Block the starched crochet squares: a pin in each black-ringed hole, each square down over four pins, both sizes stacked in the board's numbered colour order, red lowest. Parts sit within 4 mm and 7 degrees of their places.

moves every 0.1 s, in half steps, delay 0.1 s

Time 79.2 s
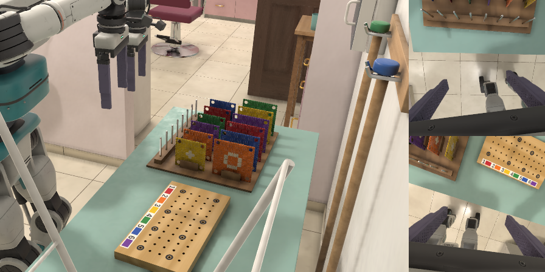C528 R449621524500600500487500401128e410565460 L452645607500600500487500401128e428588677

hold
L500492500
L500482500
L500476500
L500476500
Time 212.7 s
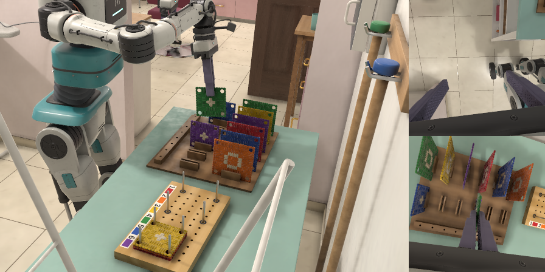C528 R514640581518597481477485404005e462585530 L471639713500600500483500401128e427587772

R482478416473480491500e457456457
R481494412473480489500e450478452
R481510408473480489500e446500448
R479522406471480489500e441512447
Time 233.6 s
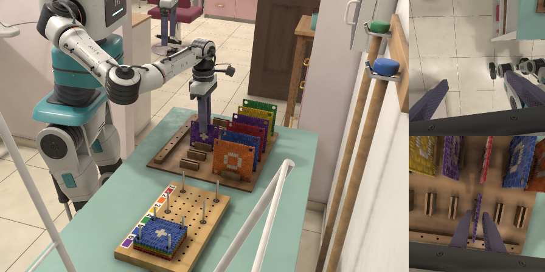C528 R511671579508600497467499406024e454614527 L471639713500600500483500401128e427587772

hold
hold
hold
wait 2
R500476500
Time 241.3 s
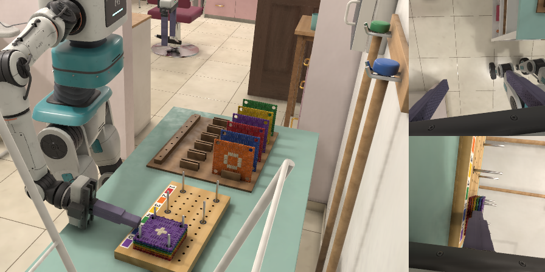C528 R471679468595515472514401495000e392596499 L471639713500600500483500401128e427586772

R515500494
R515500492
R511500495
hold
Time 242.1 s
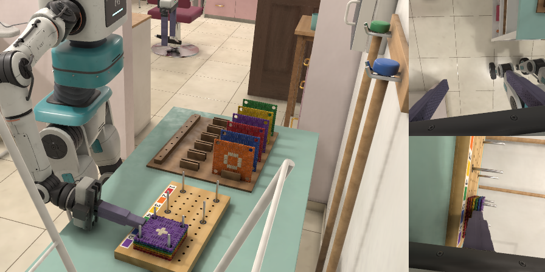C528 R474679466595515472514401495000e393597499 L472639713500600500483500401128e427586772

R475478529506508499500
R495470543510516501524
R511462555514524500500
R520460564518528500500
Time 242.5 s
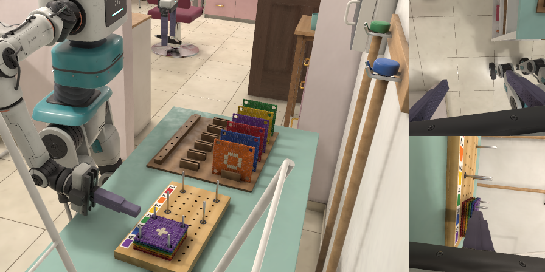C528 R470673474592517464514402488000e386591499 L471639713500600500483500401128e427586772

R528460567520528502500e488482501 Le500502500
R532462567523526503500
R538468566527524505500
R544470565529522507500
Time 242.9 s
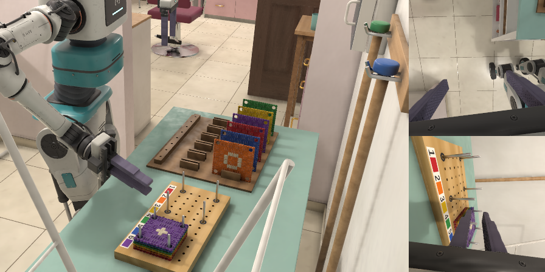C528 R477664490581528448511406467024e382587500 L471639713500600500483500401128e427587772

R548474563529520509500
R549476561531518508500
R553478560531518508500
R553480560531518508500
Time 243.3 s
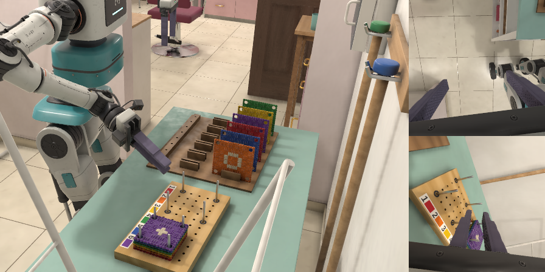C528 R487659502572542445510415447024e387590499 L471639713500600500483500401128e427587772

R555480560531518508500
R555480560531520508500
R555480560529520509500
R555482560529520509500
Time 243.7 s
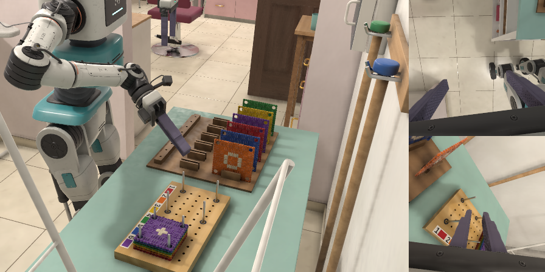C528 R499654515562559448506430428024e404594499 L471639713500600500483500401128e427587772

R556484562529520509500
R556488564529522509500
R556490566529522509500
R556494566531520508500
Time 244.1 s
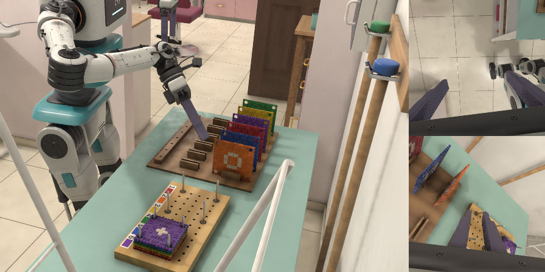C528 R511651529549573453497448415024e425596503 L471639713500600500483500401128e427587772

R556498566531518508500
R556500566531518508500
R558502568531520506500
R559506570529520507500
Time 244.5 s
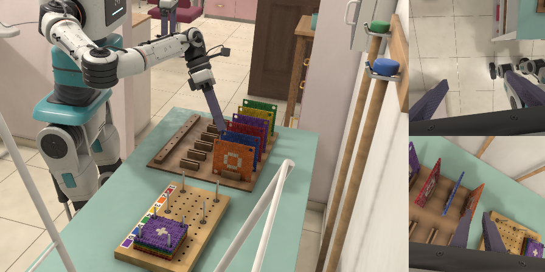C528 R524650543538586466487469406024e443597512 L471639713500600500483500401128e427587772

R559508570529518507500
R556508568529518507500e555500554
R554510564529518507500 Le500500498
R549508559525516505500
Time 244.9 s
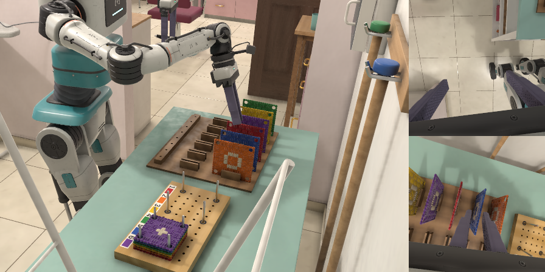C528 R536652558528594481474488404024e456599525 L471639713500600500483500401128e427587772

R537508544518512502500
R524506529512508501500
R512502513506504501500
R504500504
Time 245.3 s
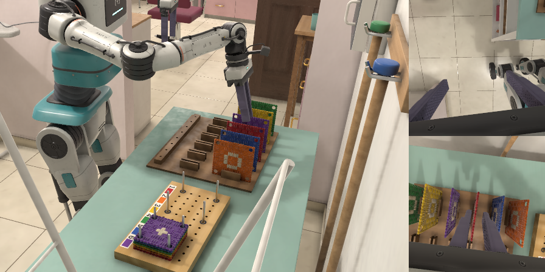C528 R543653567524597491466499406024e463599534 L472639713500600500483500401128e427587772

hold
hold
R500516498
R500530498
R500542498
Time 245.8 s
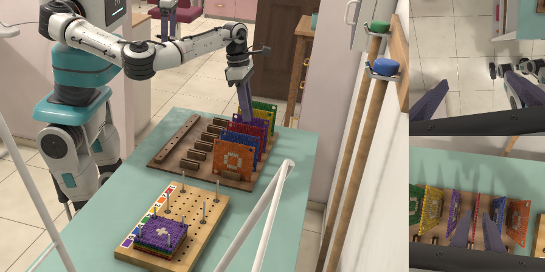C528 R544654567524597491466500406024e464599534 L471639713500600500483500401128e427587772

R500544498
R500538500
R500526500
R500514500
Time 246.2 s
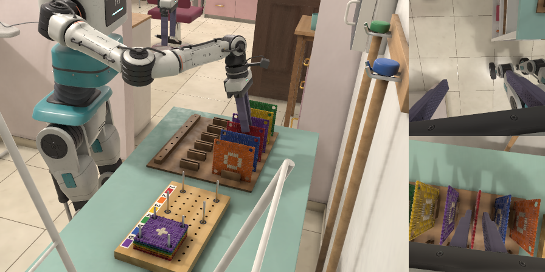C528 R544663567524597491466500406024e463604535 L471639713500600500483500401128e427587772

hold
R500500500
R498500500500500500476
hold
hold
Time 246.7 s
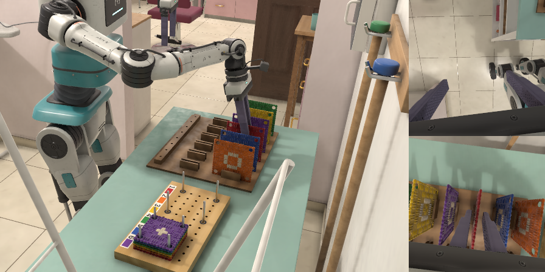C528 R543665567524597491466500406024e463605535 L471639713500600500483500401128e427587772

hold
hold
hold
hold
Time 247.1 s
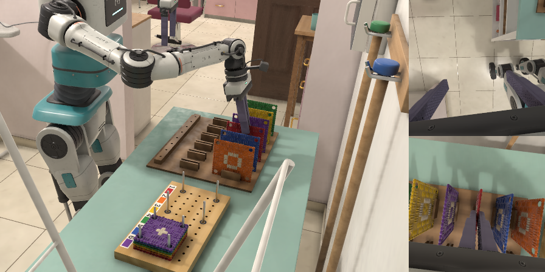C528 R543665567524597491466500406005e463605534 L471639713500600500483500401128e427587772

hold
R502476500
R502450500
R500426502496496498500
R500412504492494497500
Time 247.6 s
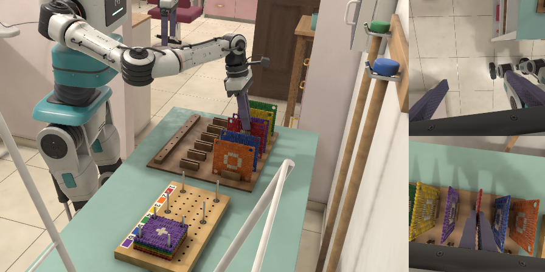C528 R544660567524597491466500406005e463602534 L472639713500600500483500401128e427587772

R502402504481488496500
R502402504473480495500e516440514
R498414496471478493500
R492428485471478491500
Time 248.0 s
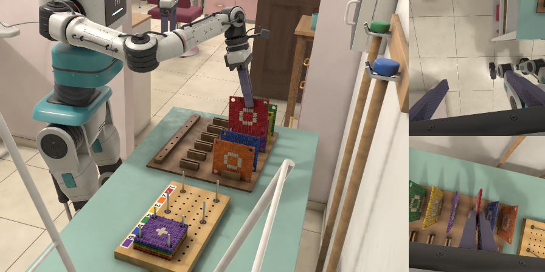C528 R544640567529594481475488404005e466592536 L471639713500600500483500401128e427587772

R487448473473480491500
R482466466475482491500
R474482453475480491500
R467494441475478489500
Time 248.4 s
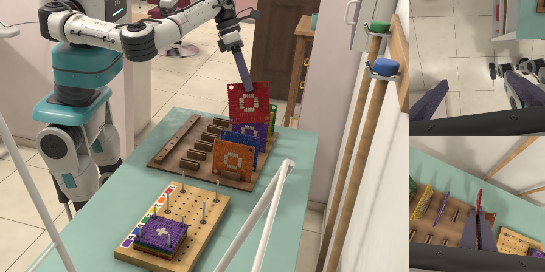C528 R541627562539586468488470405005e463586532 L472639713500600500483500401128e427587772

R462508434472478487500
R460518432472478487500
R460526434472478487500e430510440
R460528436472478487500
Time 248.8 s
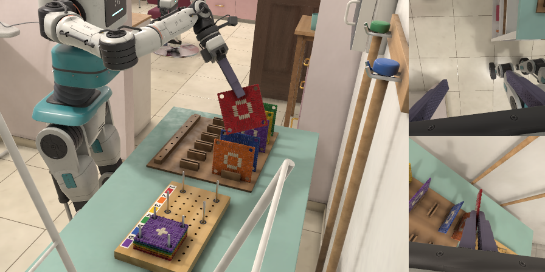C528 R532629547555572458501449414005e447589515 L472639713500600500483500401128e427587772

R461530442472478487500
R464534448472478487500
R464534450472478487500
R464534452472478487500
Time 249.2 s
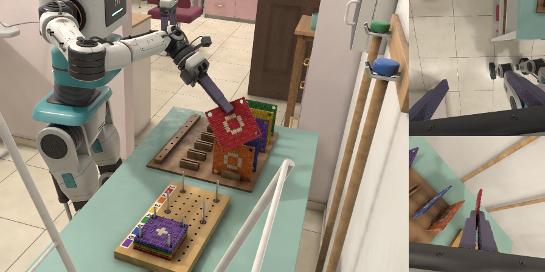C528 R525635536567559455508434426005e434592507 L471639713500600500483500401128e427587772

R464534452472478487500
R464534452472478487500
R464534452472478485500
R464534452472478485500
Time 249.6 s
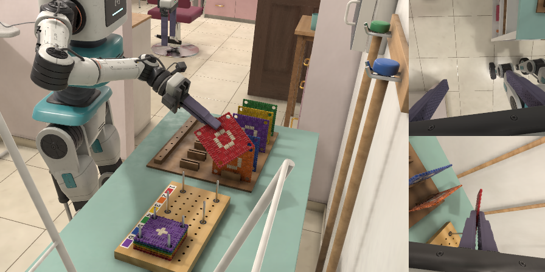C528 R517643525580542457512419443005e415595500 L471639713500600500483500401128e427587772

R464534452472476485500
R462534450472476487500
R462534452472476487500
R462534454472478485500
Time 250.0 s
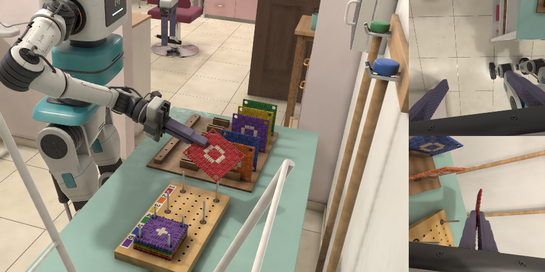C528 R509650515590525464511408463005e398595498 L471639713500600500483500401128e427587772

R463536456470478485500
R463538458470476487500
R466536464474478487500
R471534473478480488500
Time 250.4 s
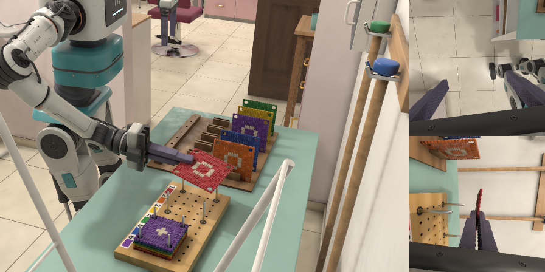C528 R500659505597509477506401486005e392594499 L471639713500600500483500401128e427587772

R480528482483486492500
R487522489487490495500
R494512497
hold
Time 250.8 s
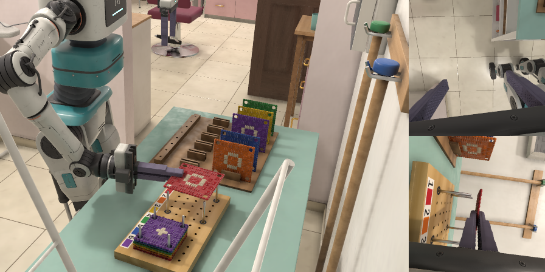C528 R495666500599500489500400500005e395598499 L472639713500600500483500401128e427587772

hold
R502510500
R502524498
R500534498500500504500
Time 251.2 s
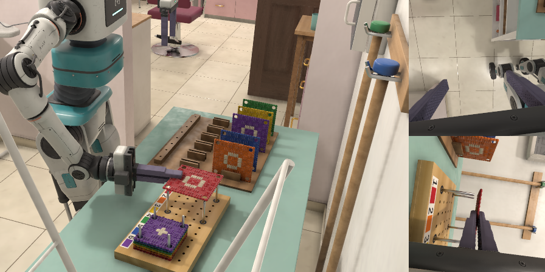C528 R495666500599500489500400500005e396599499 L471639713500600500483500401128e427587772

R500536500503500510500
R500534500506500513500
R500532498506500515500e508498499
R500530498506500513500
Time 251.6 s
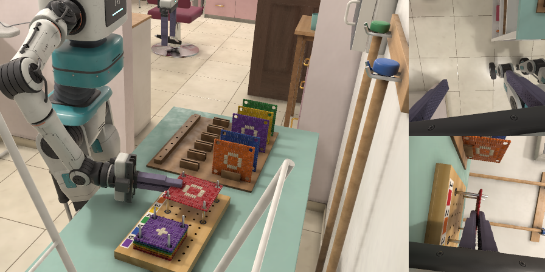C528 R495674500599506489506400498005e398601499 L471639713500600500483500401128e427587772

R502524502503500512510
R500516500503500508509
hold
hold
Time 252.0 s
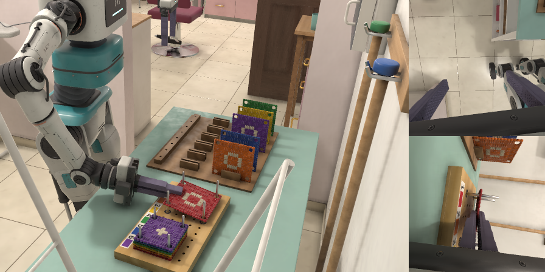C528 R495679500598515489514401494005e399600499 L471639713500600500483500401128e427587772

hold
hold
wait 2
R479498509
R458496517
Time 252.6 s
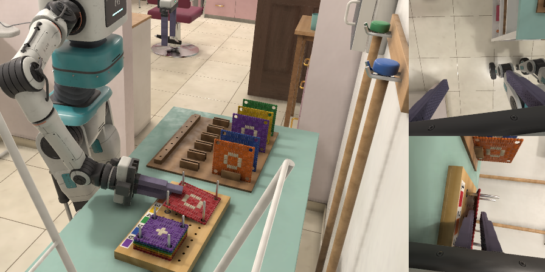C528 R495679500598515489514401494014e399600499 L472639713500600500483500401128e427587772

R448492520500502500500
R456488519502504502500
R477474513508510503500
R501458508517516506510
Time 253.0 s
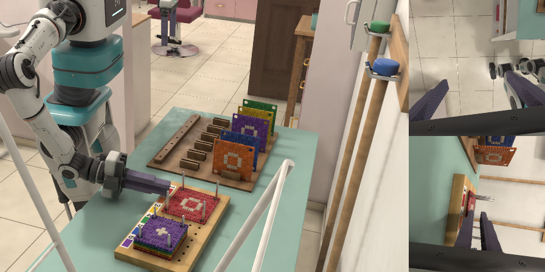C528 R486677504598516488515401493014e394597499 L471639713500600500483500401128e427587772

R517446506523520507500
R523442507525524509500
R527444509525524509500
R529450511525524511500
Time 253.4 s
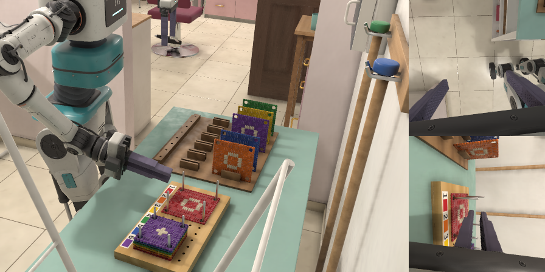C528 R488667505594524476518405476022e385590499 L471639713500600500483500401128e427587772

R532458512527524511500
R532466514527524511500
R532472516527524511500
R532478518528522513500
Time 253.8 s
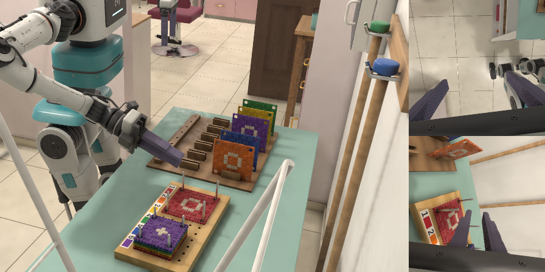C528 R495657508586537466519413454024e384588500 L471639713500600500483500401128e427587772

R535482520528522513500
R535486522528524513500
R535492524528524513500
R535494522528524513500
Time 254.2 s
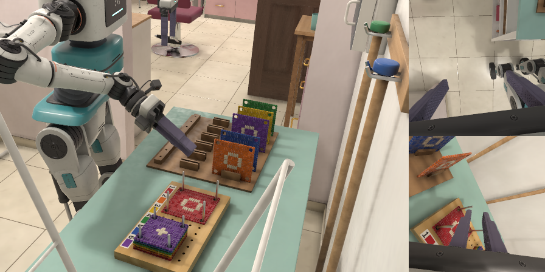C528 R502653512576552461517426434024e393591498 L471639713500600500483500401128e427587772

R533494524528524513500
R533496526528524513500
R533498526527524511500e574494509
R535498526527524511500e570492512
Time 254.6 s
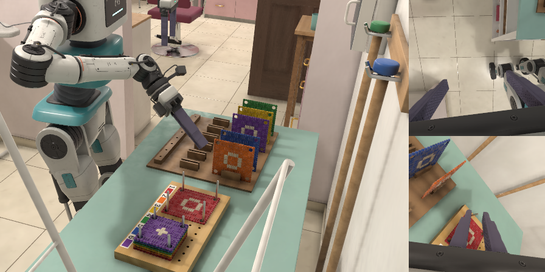C528 R510651518563567461510443418024e408593499 L471639713500600500483500401128e427587772

R535498526528524513500
R534500528528524513500
R534500528527524511500
R534502528525524511500
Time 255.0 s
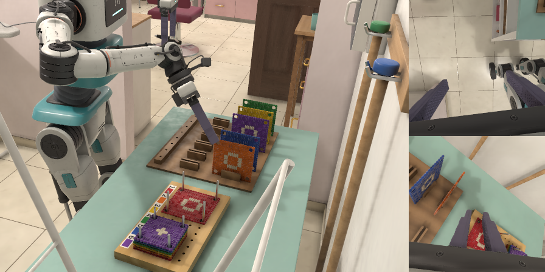C528 R518651524548581467497464407024e426592503 L472639713500600500483500401128e427587772

R533502526526522513500
R534504528527522511500
R533506526527522511500
R531506525525522511500
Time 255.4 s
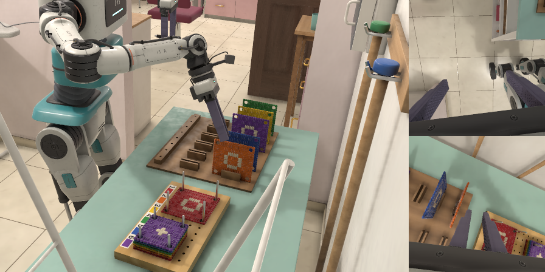C528 R525651530537590476484481403024e435592507 L472639713500600500483500401128e427587772

R529506525521520510500
R525506523519518508500
R520506518515514506500
R515504510511508505500
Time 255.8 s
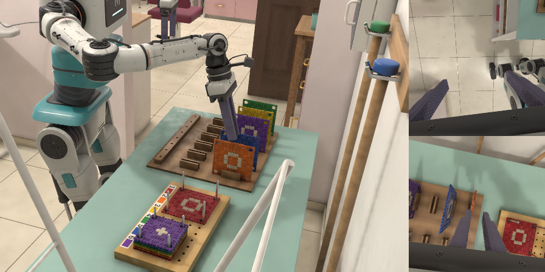C528 R531653535527595487470496405024e444593513 L472639713500600500483500401128e427587772

R507502505506504501500
hold
hold
hold
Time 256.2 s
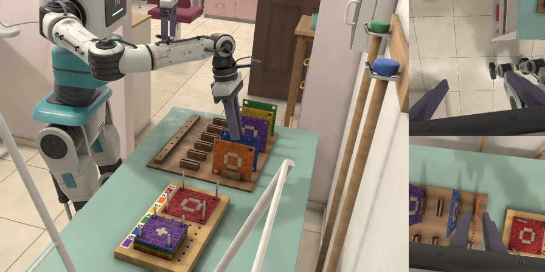C528 R533653537524597491466500406024e447593515 L472639713500600500483500401128e427587772

R502514498
R500530498
R500542500
R500546500
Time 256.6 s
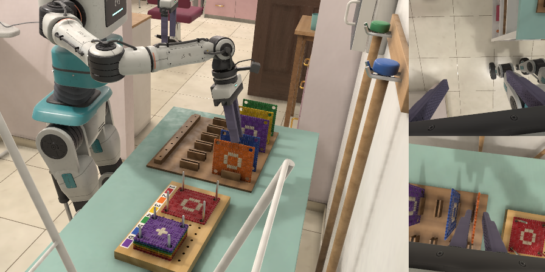C528 R533656537525597491466500406024e447595515 L471639713500600500483500401128e427587772

R500538500e502508502
R500528500
R500512500
hold
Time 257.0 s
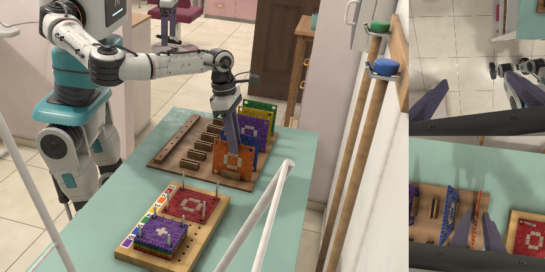C528 R533665537525597491466500406024e446597515 L471639713500600500483500401128e427587772

hold
R500500500500500500476
hold
hold
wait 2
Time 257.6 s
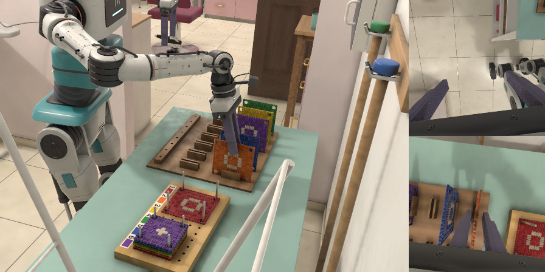C528 R533665536525597491466500406008e446597515 L471639713500600500483500401128e427587772

hold
hold
hold
R500478500
R500456500
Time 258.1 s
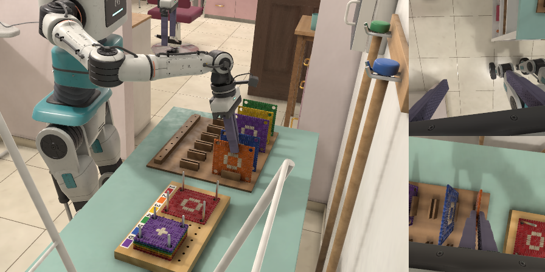C528 R533664537525596491466500406005e446597515 L472639713500600500483500401128e427587772

R500442500498498500500
R498446496496498498500
R493458491490494497500
R488474483483488494500
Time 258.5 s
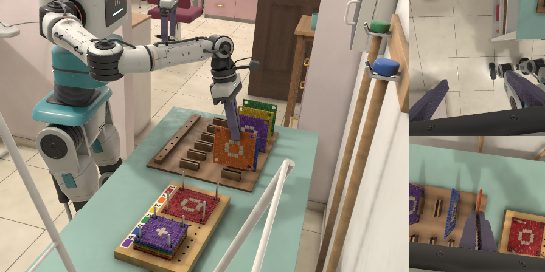C528 R532653536526596489467498405005e446593514 L472639713500600500483500401128e427587772

R483480478477482491500
R479480474475480489500
R479478474473480489500
R479476472473480489500
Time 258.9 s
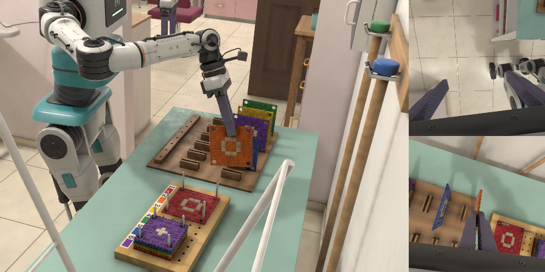C528 R528648530536590475481481404005e439591509 L471639713500600500483500401128e427587772

R479476472470480487500
R477476473470480487500
R477478473473480489500
R477480473473480489500
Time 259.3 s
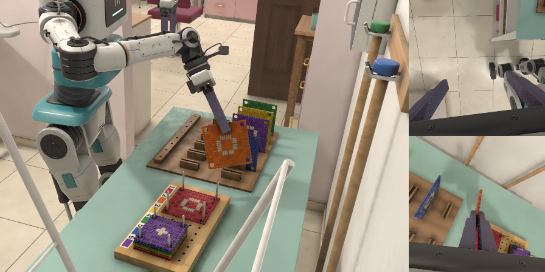C528 R524643525548580464492463407005e432590506 L471639713500600500483500401128e427587772

R477486475473480489500e453492481
R477492475473480489500 Le498496498
R477496475472480487500
R477504475472480487500
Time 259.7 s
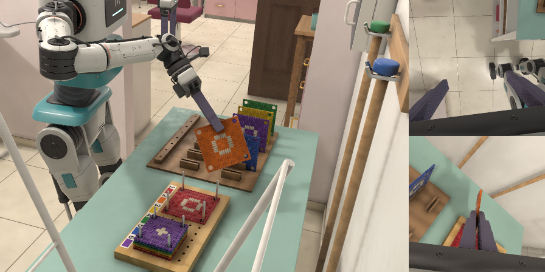C528 R518640519562565456502443418005e418590501 L472639713500600500483500401128e427587772

R477508477472480487500
R477510477473478489500
R477514477473478489500
R477518477474478487500
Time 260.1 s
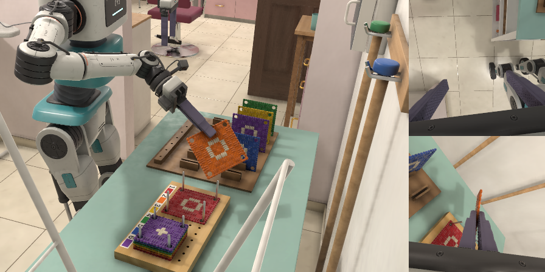C528 R514642514573552455508428431005e409591499 L472639713500600500483500401128e427587772

R475520479474480487500
R475520479472480487500
R477522479472478487500
R477524479472478487500
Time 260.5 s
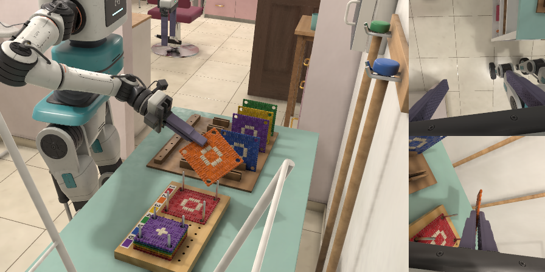C528 R508647510584536458510415448005e397592498 L471639713500600500483500401128e427587772

R476526481472478487500
R476528481473478489500
R476530481473478489500
R476532483472478487500
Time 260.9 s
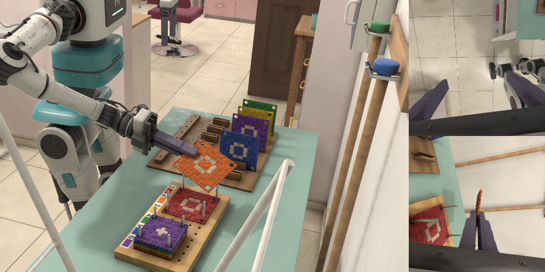C528 R502654505593518469509405471005e390592499 L471639713500600500483500401128e427587772

R476534485472478487500
R478534486473478489500
R480532488475480491500
R483532492479484490500
